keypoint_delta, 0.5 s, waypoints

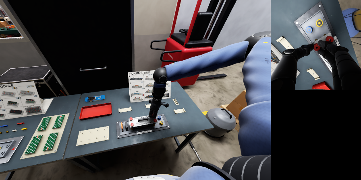R 143 678 444, 0 100 1, -41 1 -91, 10, tips 0 -17 176, 15 15 177, -15 16 178. Base. Head -12 43. Camera 781, 0 68 73, 100 0 0

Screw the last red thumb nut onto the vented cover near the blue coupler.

R502501497508499476493499524t500513495i500493497m500491497 E499500
